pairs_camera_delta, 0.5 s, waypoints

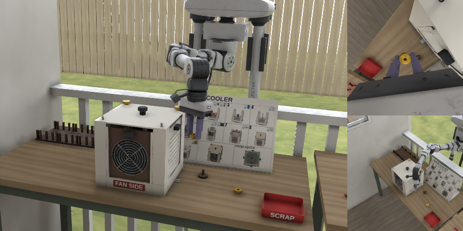R 69 65 1334, -5 97 24, -69 -21 69, 29. Base. Camera 658, 3 -96 -29

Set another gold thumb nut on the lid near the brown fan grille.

position x=-83 y=-83 z=-36 rotation rx=-0.1 ry=-34.6 rz=-7.0 grip=-5 | base forward=+0 left=+0 turn_left=+0.0
